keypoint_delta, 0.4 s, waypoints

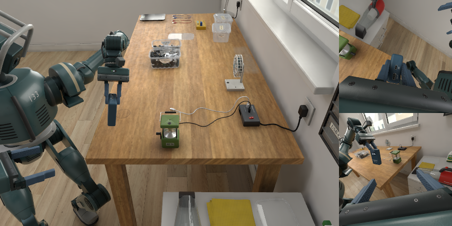R -374 549 522, 74 27 62, 64 -2 -76, 110. L -225 548 811, -6 80 -59, -96 -20 -18, 30. Camera 761, -2 60 80, 100 3 0

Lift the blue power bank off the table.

R587532526400460524458502600 L499499498528505506471493495
